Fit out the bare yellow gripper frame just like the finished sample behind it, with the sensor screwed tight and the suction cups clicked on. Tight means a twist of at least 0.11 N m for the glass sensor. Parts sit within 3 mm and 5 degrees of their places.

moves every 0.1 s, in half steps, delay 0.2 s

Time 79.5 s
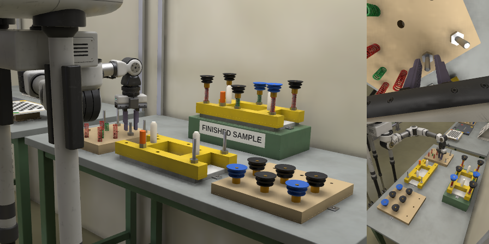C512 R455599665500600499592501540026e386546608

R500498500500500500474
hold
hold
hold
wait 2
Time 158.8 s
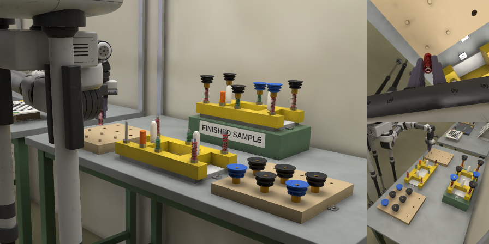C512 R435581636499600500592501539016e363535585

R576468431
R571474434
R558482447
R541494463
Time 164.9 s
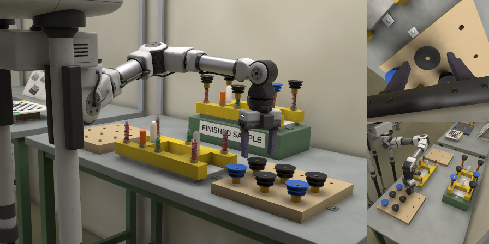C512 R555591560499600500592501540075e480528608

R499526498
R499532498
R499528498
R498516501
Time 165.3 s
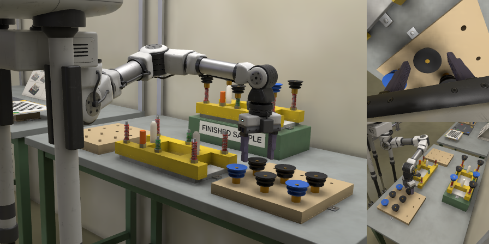C512 R555595560499600500592501540075e480529609

R498506501
R500500500
R500500500500500500460
R500500500500500500460
R500500500500500500460
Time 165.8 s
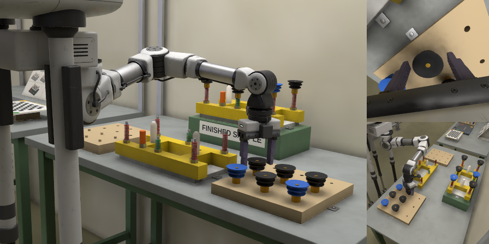C512 R555598560499600500592501540075e480531609

hold
hold
R500500500500500500460
R500500500500500500490
R500500500500500500490
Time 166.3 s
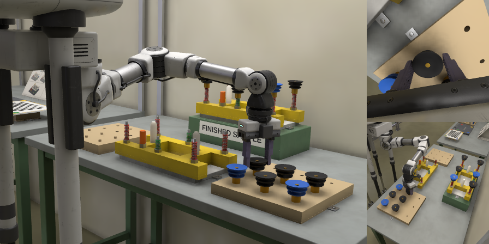C512 R555598560499600500592501540056e480531609

R500496500500500500490
R500478500500500500490
R499454503500500500490
R491426511500500500490
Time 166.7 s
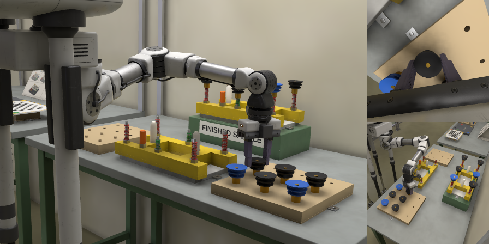C512 R555597560499600500592501540049e480530609

R480406523500500500490
R464406544500500500490
R450420559500500500490
R435446572500500500490
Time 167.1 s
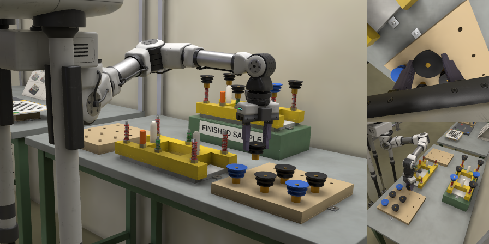C512 R553583562499600500592501540053e477524609

R430468580
R425486586
R424494588
R424498588
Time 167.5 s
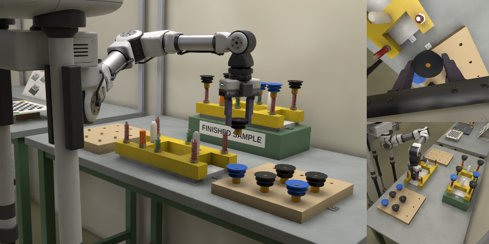C512 R539570578500600500592500540054e454520616

R423498586
R423498586
R423498586
R424498588
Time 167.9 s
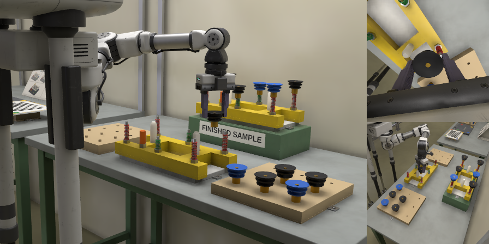C512 R524570594500600500592500539055e438522619

R424498588
R423496586
R423498586
R423500586
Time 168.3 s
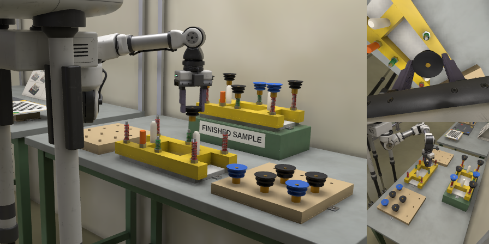C512 R508570612500600499592500539055e419525618

R425502586e436496479
R430504582e445478474
R436506574
R451508556
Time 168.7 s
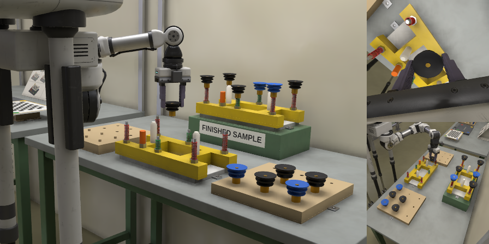C512 R492570630500600499592500539055e404528615

R470508535
R486506515
R495502504
hold
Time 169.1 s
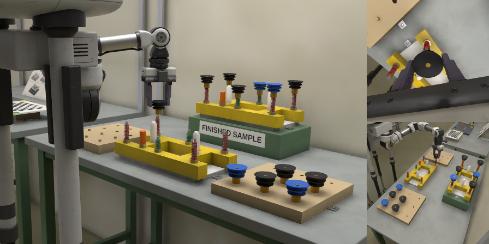C512 R481571642500600499592500539055e397527612

hold
R501504502
R501508502
R501512502
R500514500
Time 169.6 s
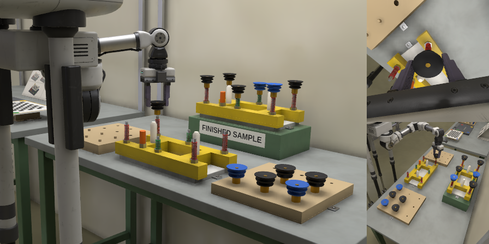C512 R480572642500600500592501539055e397528612

R500520500
R500524500
R500524500
R500528500
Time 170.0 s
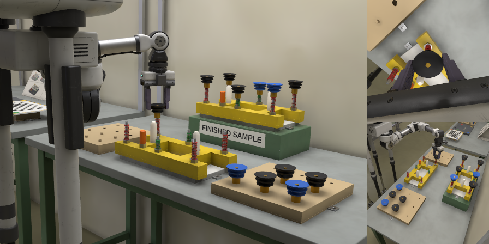C512 R480575642500600500592501539055e397529612

hold
hold
R500514500
R500502500
R501494502
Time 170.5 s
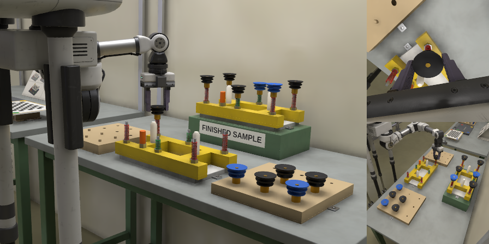C512 R480575642500600500592500539055e397530612

R500488500
R500486500
hold
R500498500
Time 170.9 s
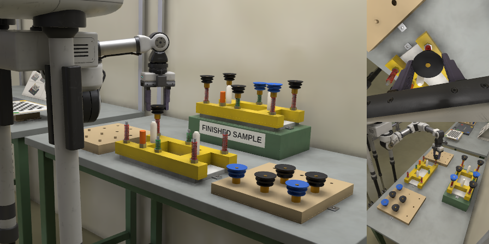C512 R480574642500600499592501539055e397529612

hold
hold
R500506500
R500514500500500500512
R500512500
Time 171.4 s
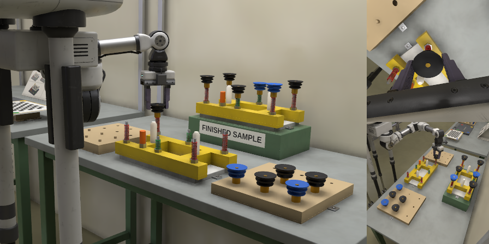C512 R480574642500600500592500539055e397529612

hold
hold
hold
hold
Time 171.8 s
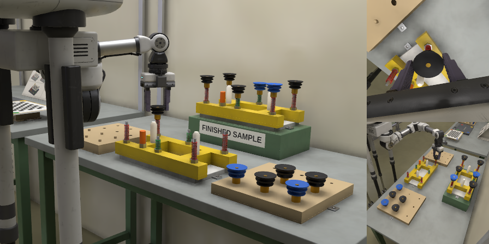C512 R480576642500600499592500539064e397529612

R500498500
R500482500
R501464497500500500507
R515464482
R532474464
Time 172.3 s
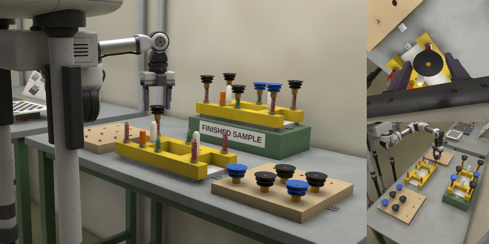C512 R480573642500600499592501540067e397529612

R555490442
R568502425
R574510417
R575512416
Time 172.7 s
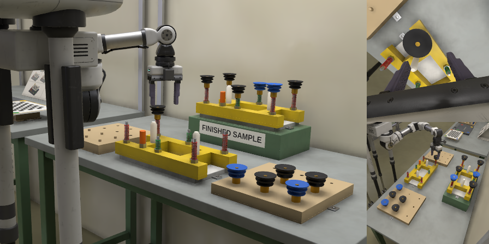C512 R489569634500600500592501540074e401525613

R575512416
R577512415
R575512416
R575514416
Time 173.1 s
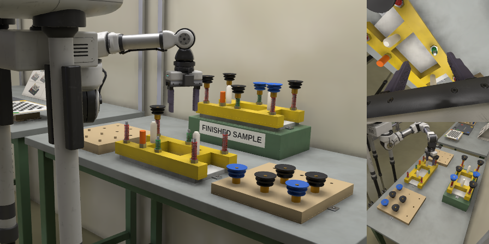C512 R505571616499600500592501540074e413523616

R575514416
R575512416
R575512416
R575512416
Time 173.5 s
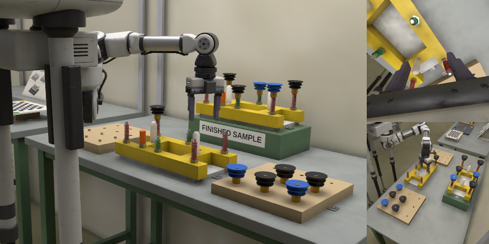C512 R521574599499600500592501540074e431521618

R575514416
R574514417
R574512417
R575512416
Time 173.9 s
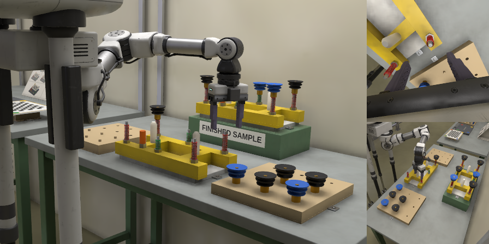C512 R537577582499600500592501540074e451519617

R575514416
R575514416
R574518417
R572522419
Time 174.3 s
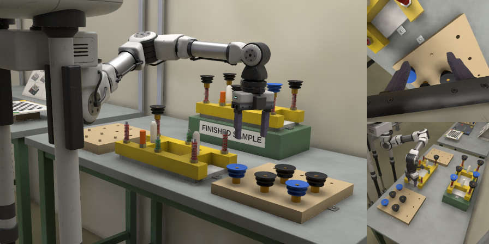C512 R555580563499600500592501540074e477520607

R567532427
R557540437
R539540458
R520532479
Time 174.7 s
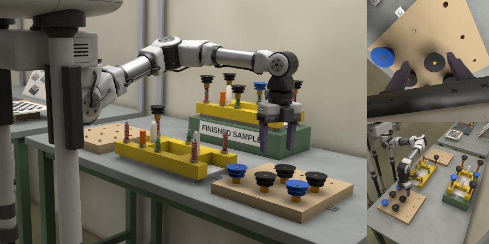C512 R569586547499600500592501540074e494524597

R506518494
hold
hold
hold
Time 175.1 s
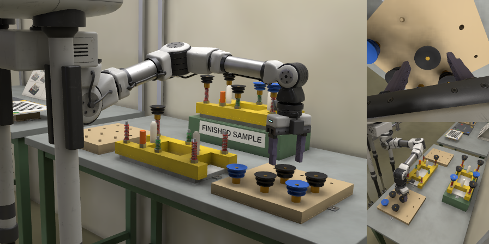C512 R572591545499600500592501540074e497527595

hold
R500514500
R500528500
R500534500
R500528500
R499518498
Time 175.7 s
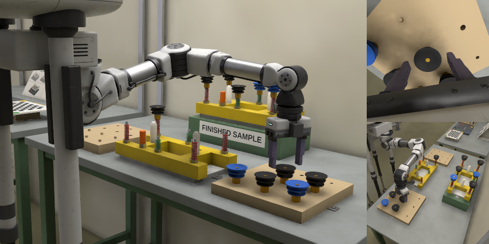C512 R572594545499600500592500540074e497528595

hold
R500500500
R500498500500500500460
R500498500500500500460
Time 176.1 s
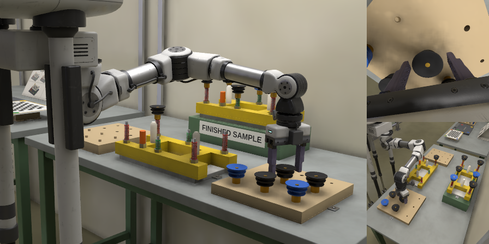C512 R572598545499600500592500540074e498530595

R500500500500500500460
hold
R500500500500500500460
R500500500500500500490
R500498500500500500490
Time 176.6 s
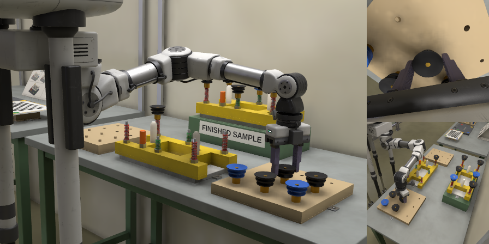C512 R572597545500600500592500540054e498530595

R500480500500500500490
R497456503500500500490
R486426509500500500490
R471408520500500500490
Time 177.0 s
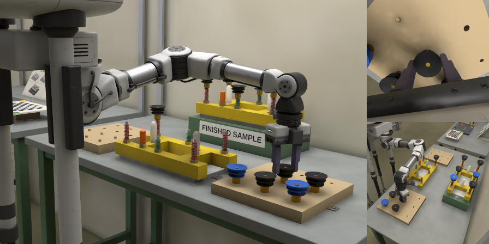C512 R572595545499600500592500540050e497528595

R450408533500500500490
R432424543501500502490e437482546
R417450555501500502490e426498556
R411474561
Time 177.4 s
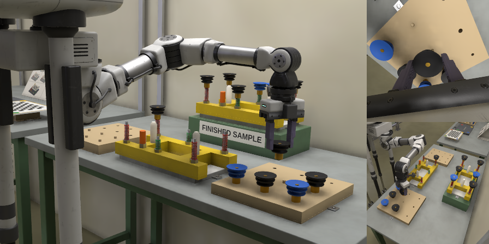C512 R566579548500600500592500540053e491520598

R403488564
R402494562
R403498564
R403498564
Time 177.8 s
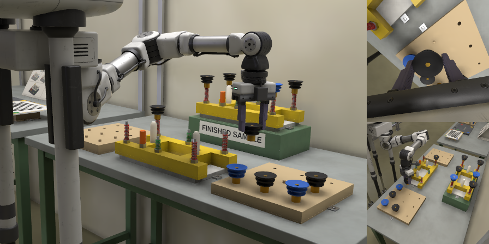C512 R547571560500600500592500540054e473519609

R401498564
R401498564
R401498564
R403498564e375508505
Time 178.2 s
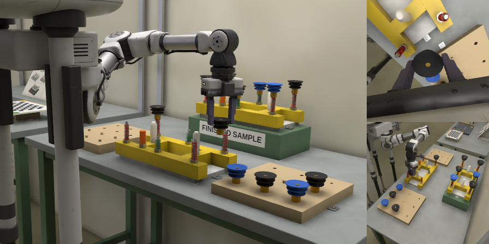C512 R524571574500600500592500540055e443521618

R403498564e374508495
R401498564e376516488
R401498564
R403496564
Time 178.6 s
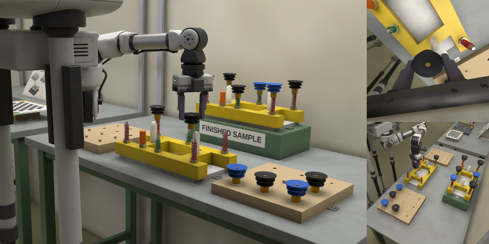C512 R504570587500600500592500539055e417524618

R403498564e384518462
R403498564e383496446
R403498564e391488437
R405498563e401500438
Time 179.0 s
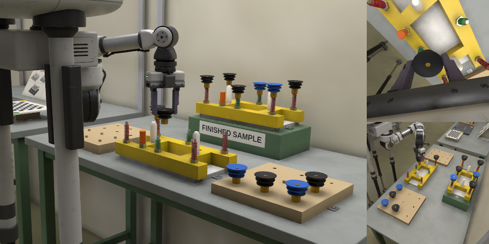C512 R483570600500600500592500539055e393528609

R410502559e417492435
R419506554e430496441
R439508539e453504459
R462508525
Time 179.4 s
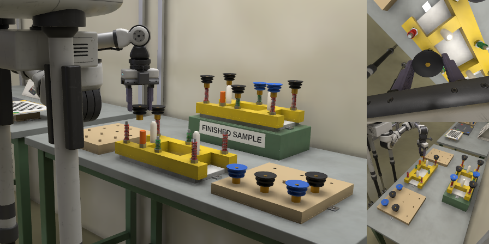C512 R464570612499600499592501539055e375527596

R482506514
hold
hold
hold
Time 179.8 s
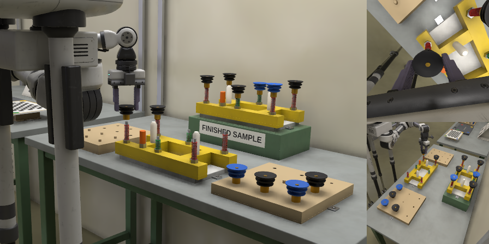C512 R456571616500600499592501539055e371528593

R500504500
R500508500
R500512500
R500514500
R501520502
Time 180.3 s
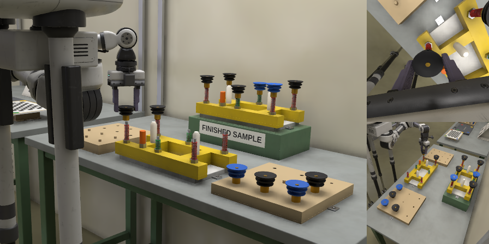C512 R456572617499600499592501539055e371529593

R501530502
R500538500
R500528500
R497526499
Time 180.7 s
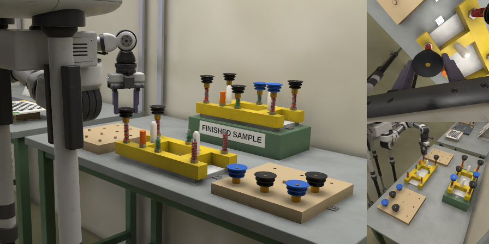C512 R456575616500600500592501539055e371530593

R498524501
R498514501
R497502499
R497492499
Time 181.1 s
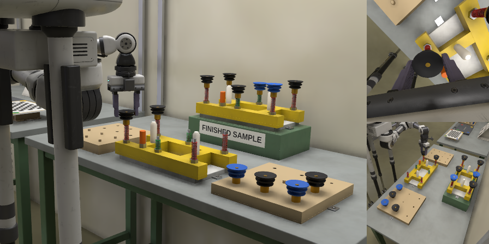C512 R457576617500600501592499540055e370531593

R497486499
R499486498
hold
hold
